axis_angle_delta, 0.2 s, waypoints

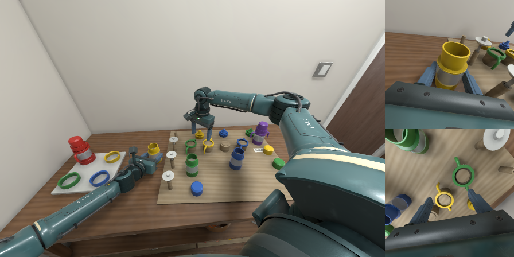R 512 -387 940, 1 0 -100, 96 27 1, 82. L 592 -158 865, 63 -72 -30, -76 -65 -2, 57. Base. Head -35 34. Camera 102 -51 1334, 68 -47 -56, -57 -82 0

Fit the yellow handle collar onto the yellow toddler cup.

right position: -1.2 -3.5 -2.1; rotation: 0.00 0.00 1.00 6.5
left position: 0.0 0.1 0.0; rotation: -0.13 0.05 0.99 0.3; gripper: 4.8
base: 0.0 0.0 0.0
head: 0.9 0.2
